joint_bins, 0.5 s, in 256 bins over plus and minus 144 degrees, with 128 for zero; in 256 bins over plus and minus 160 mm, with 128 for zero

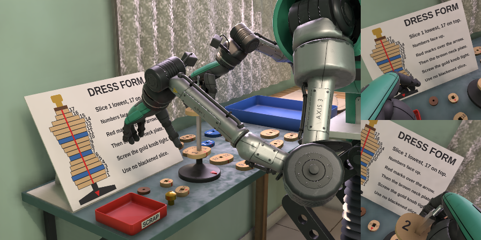R joints 62 18 -73 117 27 -92 87, 414 97 196, -1 26 -97, 100 1 0, 34, tips 16 13 125, 15 79 125, 6 45 63, -10 43 56, -22 42 51. L joints -15 28 32 132 59 -82 11, 372 312 173, 1 -39 -92, -100 -1 0, 96, tips 15 12 123, 21 -106 124, 4 -106 125, -13 -107 122, -28 -104 102. Torso joints 280. Camera -295 1054 496, 60 -75 -27, -78 -62 -2

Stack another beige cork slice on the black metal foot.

122 129 121 122 119 138 130 49 128 128 128 128 128 128 128 128 128 128 128 128 128 128 128 128 128 128 128 128 128 128 255 128 128 128 128 128 128 128 128 128 128 128 128 128 128 128 128
